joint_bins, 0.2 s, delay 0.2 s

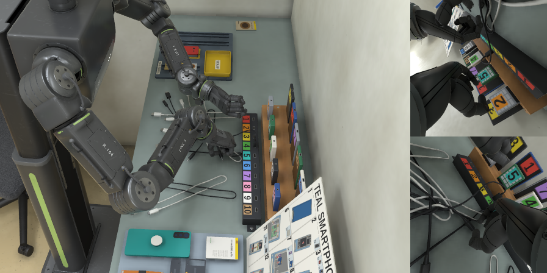R joints 37 22 -75 104 10 -72 53, 440 19 16, 2 -6 -100, 91 41 -1, 7, tips 14 25 90, 15 53 91, 5 36 62, -8 34 55, -18 33 50. L joints 24 52 -71 114 -59 -38 22, 504 146 107, 96 22 -14, -23 97 0, 13, tips 14 -22 90, 14 -57 92, 5 -37 62, -8 -34 55, -18 -33 50. Torso joints 795. Base. Camera 492 -991 1109, -7 70 -71, 99 11 0

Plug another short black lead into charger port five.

126 127 128 125 124 130 130 23 128 128 128 128 128 128 128 128 128 128 128 128 128 128 128 128 128 128 128 128 128 128 42 128 128 128 128 128 128 128 128 128 128 128 128 128 128 128 128 128 128 128
